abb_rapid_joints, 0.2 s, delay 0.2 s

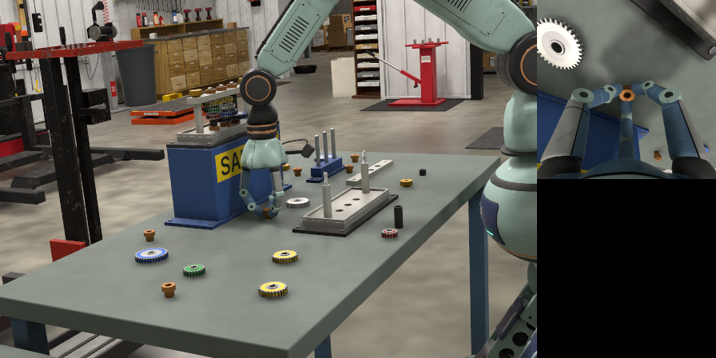R joints -5 36 97 0 38 -60, 506 48 21, 0 1 -100, 41 91 1, 16, tips 0 -15 146, 14 8 146, -14 8 146. Torso joints 272. Base. Camera 314 1521 438, 12 -96 -23, -99 -11 -8
MoveAbsJ [-5.0,36.3,97.1,-0.4,38.3,-60.4], vmax, fine, tool0;
g_MoveTo 16.1;
Set_thumb [0.0,-15.0,146.2];
Set_index [14.5,8.4,146.2];
Set_middle [-14.3,8.0,146.2];
Set_torso [272.2];
Set_base [0.0,0.0,0.0];

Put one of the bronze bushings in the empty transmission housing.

MoveAbsJ [-5.2,34.3,98.2,-0.5,39.5,-59.5], vmax, fine, tool0;
g_MoveTo 1.1;
Set_thumb [0.0,-2.4,139.7];
Set_index [-0.1,-0.4,137.6];
Set_middle [0.4,-0.2,137.6];
Set_base [-0.3,-0.1,0.0];
